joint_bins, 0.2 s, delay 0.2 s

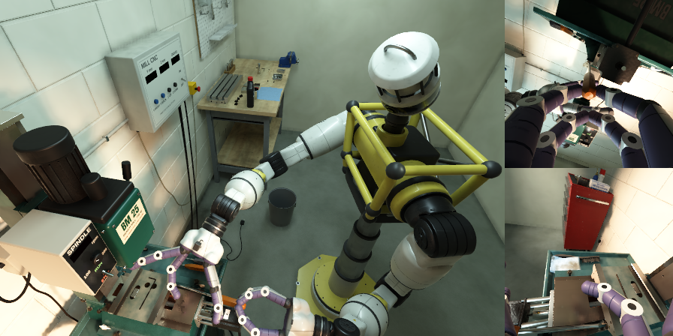R joints 64 -11 -60 68 -140 46 -96, 853 426 185, 50 74 -45, 87 -41 28, 202, tips 29 -158 208, 29 164 206, -29 -3 223, -29 -164 206. L joints -9 -11 34 135 -111 57 57, 627 440 141, 96 -28 7, 28 88 -37, 20, tips 29 23 234, 29 -23 234, -29 -9 233, -29 9 233. Torso joints 593. Camera 595 816 1065, -1 -76 -64, -100 2 0

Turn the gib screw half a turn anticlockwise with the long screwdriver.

128 128 128 128 128 128 128 255 128 128 128 128 128 128 128 128 128 128 128 128 128 129 128 128 128 127 128 7 128 128 128 128 128 128 128 128 128 128 128 128 128
